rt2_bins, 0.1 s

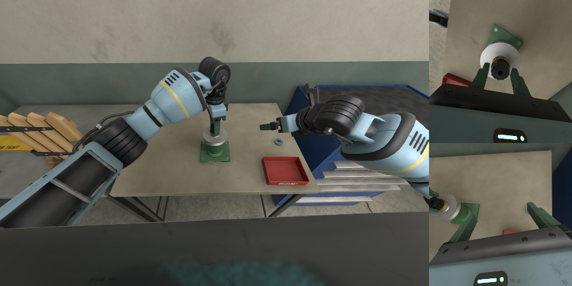R 507 -247 204, 67 19 -72, 27 -96 0, 110. L 539 -20 168, 0 -1 -100, 97 23 0, 46. Base. Head -2 50. Camera 126 -3 559, 64 -2 -77, -4 -100 0

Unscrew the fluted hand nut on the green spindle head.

0 128 128 128 128 128 128 0 128 128 128 128 128 117 148 128 128 128 128 128
